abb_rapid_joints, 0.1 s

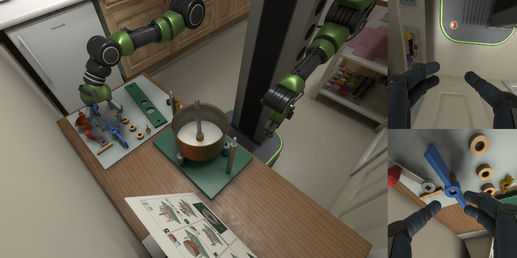R joints -2 12 86 2 -52 -149, 638 -145 881, 15 38 -91, -93 36 0, 32, tips 0 -25 145, 12 24 146, -12 24 146. L joints 0 -32 103 0 -110 0, 153 220 726, 0 0 -100, -100 1 0, 36, tips 0 27 146, 12 -26 147, -12 -26 147. Torso joints 695. Base. Camera 725 387 1429, -39 -46 -80, -72 70 -4
T_ROB_R: MoveAbsJ [-2.1,11.8,85.8,2.5,-51.9,-149.0], vmax, fine, tool0;
T_ROB_R: g_MoveTo 32.2;
T_ROB_R: Set_thumb [0.0,-25.1,145.1];
T_ROB_R: Set_index [11.5,24.2,146.2];
T_ROB_R: Set_middle [-11.5,24.1,146.1];
T_ROB_L: MoveAbsJ [-0.3,-32.2,102.7,0.0,-110.4,-0.1], vmax, fine, tool0;
T_ROB_L: g_MoveTo 36.2;
T_ROB_L: Set_thumb [0.0,26.9,145.8];
T_ROB_L: Set_index [11.5,-26.4,146.7];
T_ROB_L: Set_middle [-11.5,-26.4,146.9];
Set_torso [695.2];
Set_base [0.0,0.0,0.0];

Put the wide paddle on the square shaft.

T_ROB_R: MoveAbsJ [-1.6,12.0,82.3,4.5,-48.9,-151.2], vmax, fine, tool0;
T_ROB_R: g_MoveTo 32.1;
T_ROB_R: Set_thumb [0.0,-24.6,145.1];
T_ROB_R: Set_index [11.5,23.8,146.1];
T_ROB_R: Set_middle [-11.5,24.2,146.1];
T_ROB_L: g_MoveTo 36.4;
T_ROB_L: Set_thumb [0.0,27.4,145.4];
T_ROB_L: Set_index [11.5,-26.3,146.7];
T_ROB_L: Set_middle [-11.5,-26.3,147.0];
